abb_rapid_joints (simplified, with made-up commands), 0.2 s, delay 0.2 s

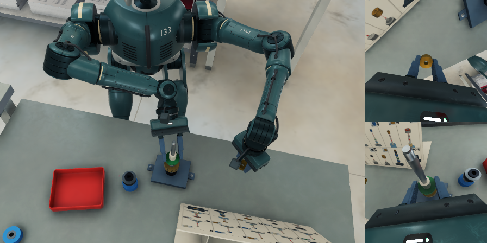R joints 118 5 -112 103 -119 70 103, 519 53 121, 77 6 -64, 8 -100 0, 42. L joints 119 34 -124 69 118 -86 143, 562 273 115, -1 0 -100, -89 -45 1, 29. Torso joints 244. Base. Camera 964 -27 1037, -53 12 -84, 11 99 7
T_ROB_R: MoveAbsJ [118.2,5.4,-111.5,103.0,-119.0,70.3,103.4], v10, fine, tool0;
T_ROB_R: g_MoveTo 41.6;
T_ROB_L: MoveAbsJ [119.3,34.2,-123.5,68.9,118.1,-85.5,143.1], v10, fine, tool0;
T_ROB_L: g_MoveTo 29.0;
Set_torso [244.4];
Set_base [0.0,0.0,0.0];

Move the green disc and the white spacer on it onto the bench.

T_ROB_R: MoveAbsJ [123.1,7.0,-107.5,101.2,-112.0,71.4,97.0], v200, fine, tool0;
T_ROB_R: g_MoveTo 35.6;
T_ROB_L: MoveAbsJ [119.3,34.2,-123.5,69.0,118.1,-85.5,143.2], v10, fine, tool0;
T_ROB_L: g_MoveTo 20.1;
Set_torso [245.3];
Set_base [-0.2,0.0,0.0];
